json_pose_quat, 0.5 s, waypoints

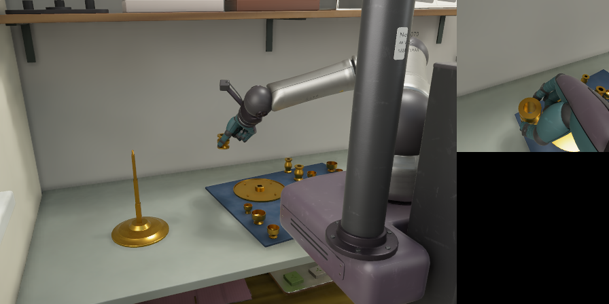R 655 99 202, 39 48 -79, 78 -63 0, 19, tips 16 23 124, 16 69 125, 6 45 63, -10 43 56, -22 42 51. Base. Camera -417 456 569, 89 -31 -34, -33 -94 -1
{"arm": {"position": [0.655, 0.099, 0.202], "rotation": [0.140, -0.854, -0.407, -0.293], "gripper": 0.019, "thumb": [0.016, 0.023, 0.124], "index": [0.016, 0.069, 0.125], "middle": [0.006, 0.045, 0.063], "ring": [-0.010, 0.043, 0.056], "little": [-0.022, 0.042, 0.051]}, "base": [0.000, 0.000, 0.000]}

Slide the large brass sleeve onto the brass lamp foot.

{"arm": {"position": [0.586, 0.300, 0.268], "rotation": [0.205, -0.738, -0.590, -0.253], "gripper": 0.005, "thumb": [0.018, 0.041, 0.119], "index": [0.018, 0.053, 0.121]}}
